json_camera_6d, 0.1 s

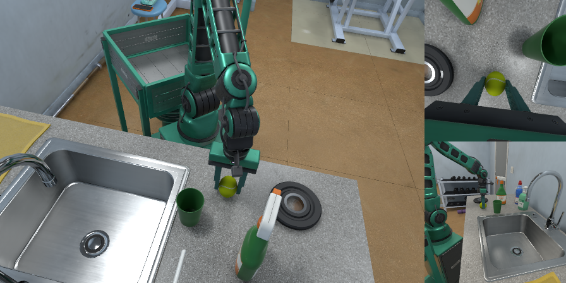R 48 136 847, -7 66 74, -98 -20 8, 56. Camera 1658, 8 -67 -74
{"arm": {"position": [0.048, 0.136, 0.847], "rotation": [-0.198, 0.722, -0.662, -0.977, -0.195, 0.080], "gripper": 0.056}}

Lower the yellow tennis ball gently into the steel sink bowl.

{"arm": {"position": [0.048, 0.127, 0.835], "rotation": [-0.198, 0.722, -0.663, -0.977, -0.195, 0.079], "gripper": 0.044}}
